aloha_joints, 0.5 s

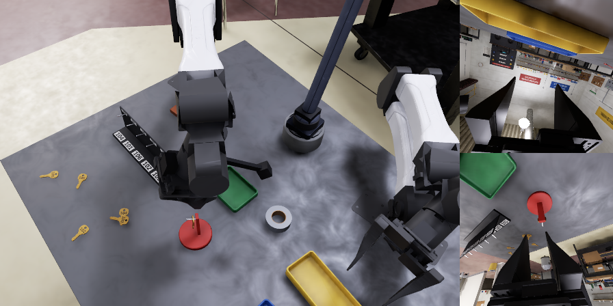R joints 48 32 62 84 112 81, 352 -11 125, 30 -22 -93, 56 83 -2, 34. L joints -39 -79 168 22 44 -11, 269 316 108, 95 -16 -25, 15 99 -7, 75. Camera 615 300 789, -46 -40 -79, -67 74 1
[-0.673, -1.381, 2.932, 0.388, 0.762, -0.197, 1.00, 0.834, 0.551, 1.085, 1.464, 1.946, 1.413, 0.45]

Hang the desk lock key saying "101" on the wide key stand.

[-0.673, -1.381, 2.932, 0.388, 0.762, -0.197, 1.00, 0.804, 0.600, 1.166, 1.325, 1.913, 1.405, 0.45]
